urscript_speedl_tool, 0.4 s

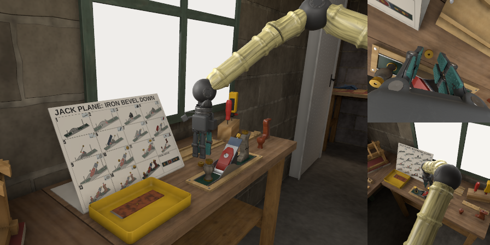R 80 365 960, 1 100 -1, 50 0 87, 36. Base. Camera 426, 1 26 97, 100 -3 0

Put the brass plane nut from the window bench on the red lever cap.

speedl(in_tool([0.005, 0.000, 0.083, 0.00, 0.00, 0.00]), a=5)
rq_move(172)
set_base([0.000, 0.000, 0.000])
